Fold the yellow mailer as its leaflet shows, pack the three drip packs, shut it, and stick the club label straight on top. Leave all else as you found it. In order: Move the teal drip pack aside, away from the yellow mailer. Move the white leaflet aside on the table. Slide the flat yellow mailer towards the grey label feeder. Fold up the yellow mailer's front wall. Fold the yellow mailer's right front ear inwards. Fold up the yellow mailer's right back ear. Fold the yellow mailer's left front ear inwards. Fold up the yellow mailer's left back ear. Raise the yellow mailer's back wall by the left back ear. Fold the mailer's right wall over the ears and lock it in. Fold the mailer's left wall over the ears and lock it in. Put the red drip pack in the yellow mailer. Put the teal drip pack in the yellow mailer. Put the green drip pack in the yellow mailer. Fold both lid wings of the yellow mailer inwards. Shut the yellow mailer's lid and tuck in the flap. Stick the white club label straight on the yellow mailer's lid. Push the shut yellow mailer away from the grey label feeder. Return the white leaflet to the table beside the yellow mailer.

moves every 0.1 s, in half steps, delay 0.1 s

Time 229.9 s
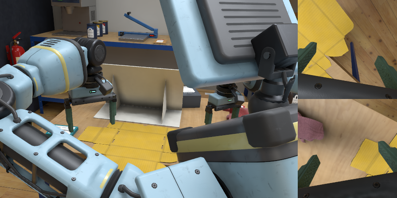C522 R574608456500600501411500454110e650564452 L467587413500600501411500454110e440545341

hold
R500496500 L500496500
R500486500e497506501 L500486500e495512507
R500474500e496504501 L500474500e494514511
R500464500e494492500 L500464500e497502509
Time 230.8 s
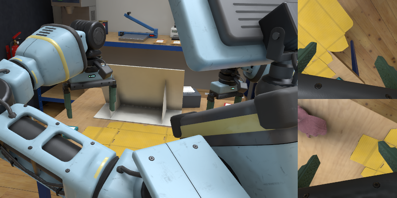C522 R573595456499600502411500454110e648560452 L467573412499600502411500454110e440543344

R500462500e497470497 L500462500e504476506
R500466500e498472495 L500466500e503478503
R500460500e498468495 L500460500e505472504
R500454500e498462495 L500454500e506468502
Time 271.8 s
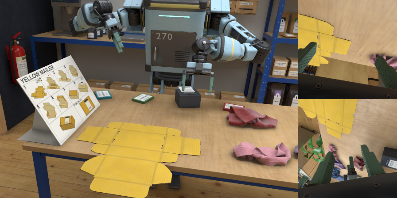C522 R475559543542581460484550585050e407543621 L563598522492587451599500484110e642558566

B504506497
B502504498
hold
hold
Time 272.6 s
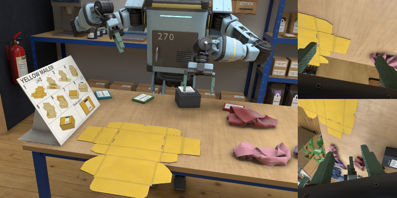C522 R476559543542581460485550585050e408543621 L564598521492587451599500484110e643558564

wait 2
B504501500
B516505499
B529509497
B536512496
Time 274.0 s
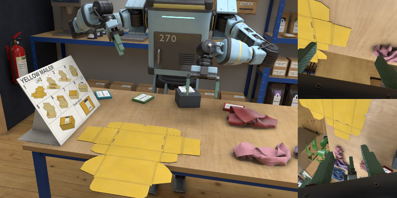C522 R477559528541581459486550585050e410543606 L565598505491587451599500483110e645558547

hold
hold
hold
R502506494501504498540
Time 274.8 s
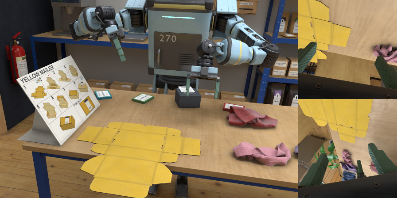C522 R479568521537580453513546588089e413549603 L565598505491587451599500483110e645558547

R516580444510570478500
R515582446512570479500
R514580445512568479500
R515582446512568479500
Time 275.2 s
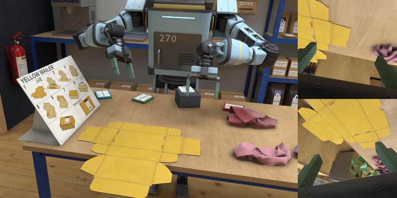C522 R483585510522580444562533571100e422561595 L565598505491587451599500483110e645558547

R515582448510570478500
R514582450510570478500
R514580450511568481500
R516580450512568479500
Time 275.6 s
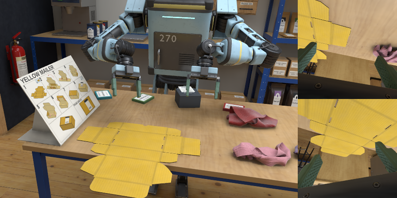C522 R486603498506582443593516532100e437573587 L565598505491587451599500483110e645558547

R516582450512570479500
R515576454509564480500
R510548474507540488500
hold
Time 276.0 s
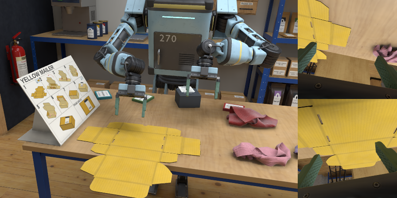C522 R490620489492587450599500486100e454579581 L565598505491587451599500483110e645558547

hold
hold
R497544503
R494584506
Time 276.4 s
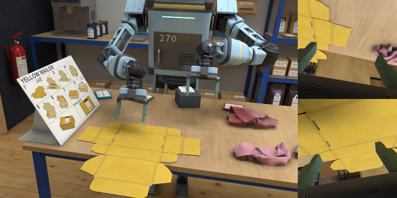C522 R490621488492587451599500483100e454580581 L565598505491587451599500483110e645558547

R495584507e507520515
R497556501
R500544500
R503538503
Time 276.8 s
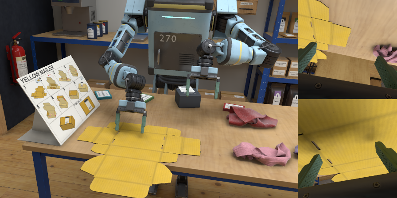C522 R489637489492587451599500483100e456583584 L565598505491587451599500483110e645558547

R518524521
R533524544
R545524559
R548524562
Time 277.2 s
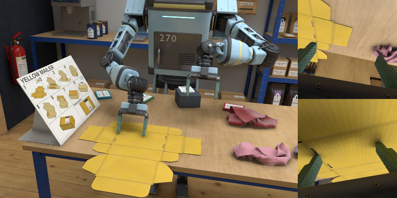C522 R492638493490585448599501483100e456586587 L565598505491587451599500483110e645558547

R549526565
R547526564
R546526561e504520523
R547526564e505518521
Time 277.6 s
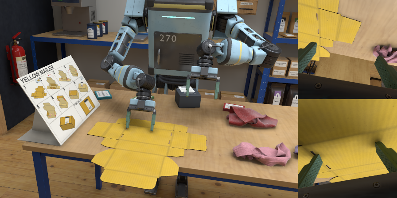C522 R501638504490585448599501483100e456591592 L565598506491587451599500483110e645558547

R548526567
R548528567
R549528565
R548528567510498497500
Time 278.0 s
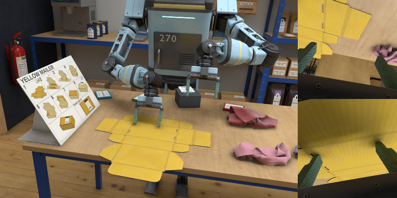C522 R510637515490585448599501483100e458594596 L565598506491587451599500483110e645558547

R548528567
R549528569
R548528567e518518521
R544528561e517516519
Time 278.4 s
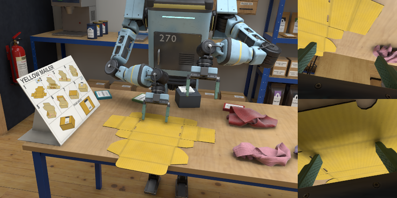C522 R517637525491585448599500483100e461597599 L565598506491587451599500483110e645558547

R530528545
hold
hold
hold
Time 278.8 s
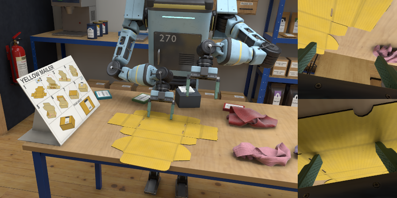C522 R523637531491585448599500483100e463599601 L565598506491587451599500483110e645558547

R513528528507496498500
R520528544507494498500
R522530551510492497500
R519530547511492498500
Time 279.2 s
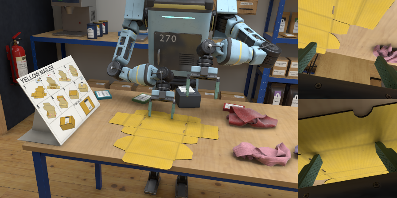C522 R525637535492584447599500485100e463600603 L565598505491587451599500483110e645558547

R514530537
hold
hold
hold
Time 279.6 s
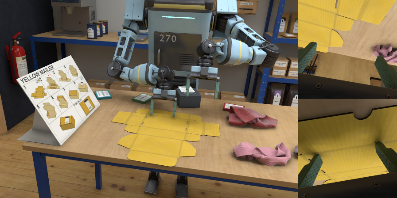C522 R526637538493585447599500488100e463601604 L565598505491587451599500483110e645558547

R505500517 L489518502504500499496
R504474518511494500460 L475536506507502498500
R502468518513472505460e478482479 L470540506510502497500
R501478526517450511460e463470474 L470540506510502497500
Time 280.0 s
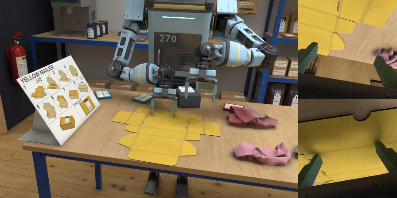C522 R527634541495587451600501492087e462599602 L561603506492588454598500482106e640561546

R501492532520438514460 L469546508510504497500
R502496535522438515460 L469544508510504497500
R502494535522438515460 L472544507511502498500
R502494537523436513463 L472544507511502498500
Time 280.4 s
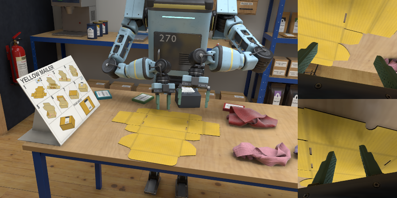C522 R527632548504593465592510537030e455593597 L555611507493592461598499480106e633565545

R500494536521436512500 L472544507509502499500
R500494536520436514500 L469544508509502499500
R498494535522438515500 L471544509510502497500
R498494535522438515500e498470463 L472544507510502497500
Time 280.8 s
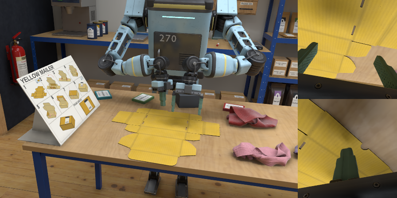C522 R527630556507598483563509577000e452587591 L548620509494594468598499479106e626569546

R498494535520436514500 L470544506510502497500
R497492533519442513500 L472540507509502499500e467508498
R497494520514464509500 L483524506
R500500506506488502500
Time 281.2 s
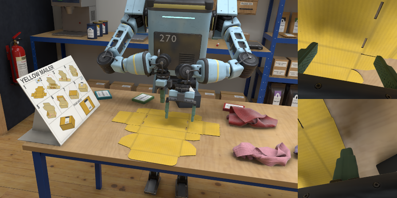C522 R526628563501600499524501597000e453582584 L542629510495596474597499477106e619571545

L500502500
R499502502500500500500 L500502500
L500502500501500498500
hold
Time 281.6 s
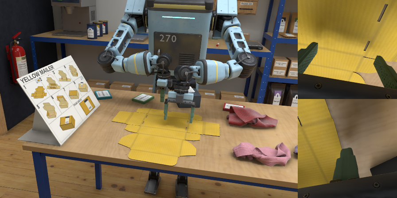C522 R526628563500600500521500598000e453582585 L542629510495596474597499477106e619571545

R509518499 L501514503
R522550497 L502538507
R525564496 L503552510502498501500
R513552494 L502546505
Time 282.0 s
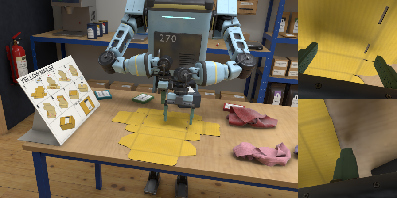C522 R529635563500600500521500598000e456585585 L542635511495597475597499477106e618573547

R500532487 L499530502
R494514476
R493508472 L502520501
R493506474
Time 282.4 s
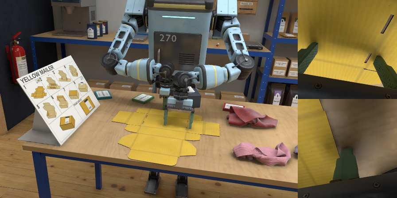C522 R530639561500600501521499598000e457585585 L542637511495596474598500478105e618574548

R494502483
R495498485 L501520503501500498500
R495492485
R496484488
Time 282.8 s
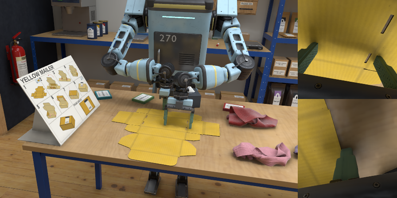C522 R530639560500600502521498598000e457585585 L542637511495596474598500478105e618574548

R497476486491502501500
R497472484484502503500 L501520503
R497468480473500505500
R494466475466500507500
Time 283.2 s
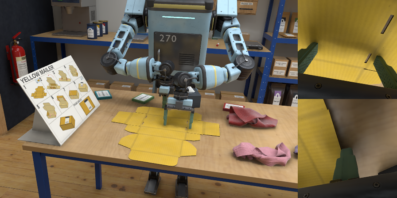C522 R529636559499600497521503598000e456585585 L542637511495596474598500479105e618574548

R493466466464500504500
R492470459469502497500
R489476449479502488500
R483484441490502479500
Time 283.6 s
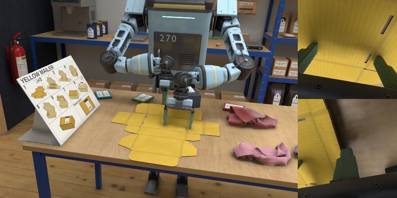C522 R528629555498597474521526594000e453582584 L542637511495596473598500479106e618574548

R477494434496502475500
R472502437498500476500e452480514
R471504445497500480500
R470508449495502483500
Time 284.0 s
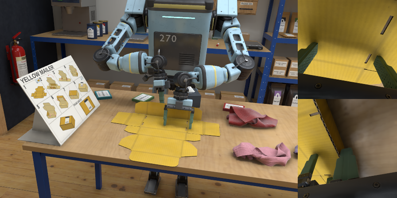C522 R525627543515595473525523594000e444578587 L542637511495596473598500479106e618574548

R472518456496502488500
R471526462494502494500
R474516484498502499500
R483490517508500507500
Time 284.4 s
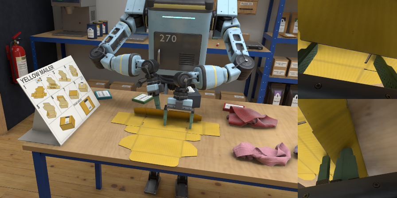C522 R520631536522593470527524593000e440578590 L542637511495596473598500479106e618574548

R485476548510500508500
R478478566507500505500
R464494576502500505500
R450508573502500507500
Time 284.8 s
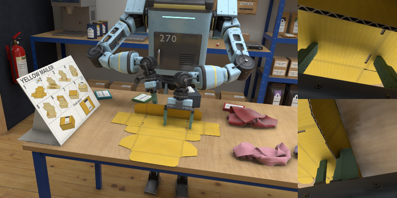C522 R516627547519595475526520594000e434577594 L542637511495596473598500479106e618574548

R437514562502500507500
R423512548503500510500
R433508531
R470504512501500503500
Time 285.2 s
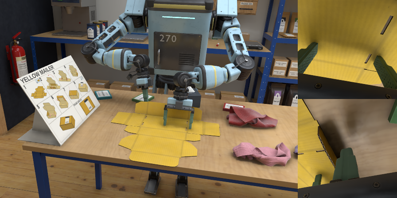C522 R501629559513596476525521595000e423573606 L542637511495596473598500479106e618574548

R494502500
hold
hold
hold
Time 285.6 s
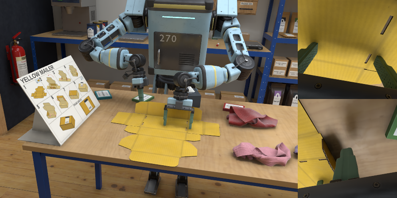C522 R499630560512596476525521595000e423572606 L542637511495596473598500479106e618574548

R488512464498498506500
R480520431495498509515
R491510437e514494469
R507494462499500502531
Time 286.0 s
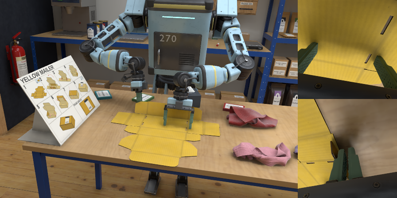C522 R497632550509596474523524594014e425572602 L542637511495596473598500479106e618574548

R530492477502498501500
R544492480503498499530
R553494488
R554498492500500500517
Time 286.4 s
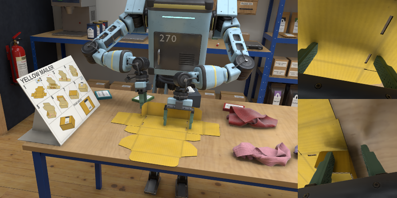C522 R505630546509597475522522595058e432574595 L542637511495596473598500479106e618574548

R550504493497500501500
R541506487496500501474
R531508492496500501500
R522508497496500501460
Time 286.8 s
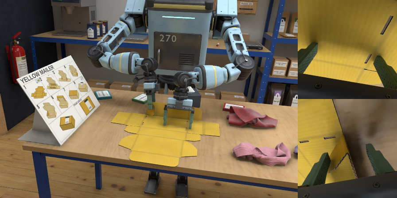C522 R514631545508596473522525594054e439577590 L542637511495596473598500479106e618574548

R512508496498500499468
R505504491500500500469
R501502492
hold
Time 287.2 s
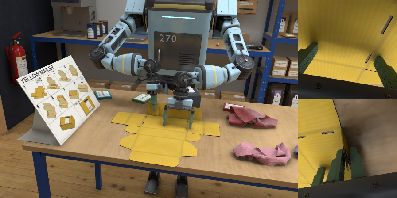C522 R516632543508596471523526594009e441578589 L542637511495596473598500479106e618574548

R502502501503500499497
hold
hold
R502502501501500498521
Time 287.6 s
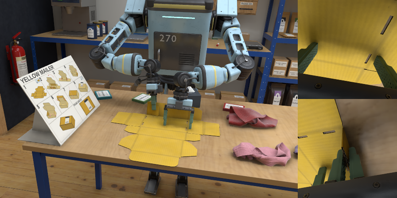C522 R516632543508596472523526594008e441578589 L542637511495596474598500479106e618574548

R501500503
R495494502503500499533
R466482505507502498500
R437472509512508496509
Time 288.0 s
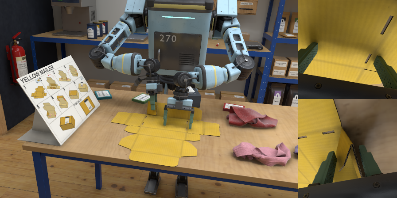C522 R515631544508596473523524594048e440578590 L542637511495596473598500479106e618574548

R413470511517530494500
R405474504522552493460
R421488471522570493460
R446502438517580495460
